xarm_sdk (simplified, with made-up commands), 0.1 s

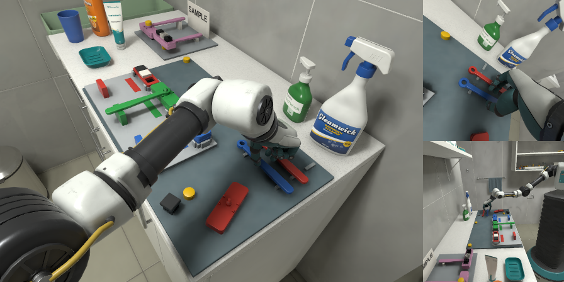R 628 -482 49, 0 0 -100, 82 -57 0, 24, tips 15 27 124, 24 67 125, 6 66 126, -10 40 66, -21 39 59. Base. Camera 223 -492 485, 66 22 -71, 36 -93 4
arm.set_servo_cartesian([627.7, -482.2, 49.4, -179.8, -0.2, 55.2])
arm.set_gripper_position(216)
arm.move_thumb(15.0, 27.2, 124.2)
arm.move_index(23.6, 66.7, 125.4)
arm.move_middle(6.2, 66.4, 125.5)
arm.move_ring(-9.8, 40.0, 66.4)
arm.move_little(-20.9, 39.0, 59.5)
base.move(0.0, 0.0, 0.0)

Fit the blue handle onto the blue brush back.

arm.set_servo_cartesian([627.7, -482.1, 31.1, -179.8, -0.2, 55.1])
arm.set_gripper_position(219)
arm.move_thumb(15.1, 27.0, 124.2)
arm.move_index(23.6, 67.1, 125.4)
arm.move_middle(6.2, 66.6, 125.6)
arm.move_ring(-9.9, 40.0, 66.6)
arm.move_little(-20.6, 39.1, 59.5)
base.move(0.0, -0.1, 0.0)
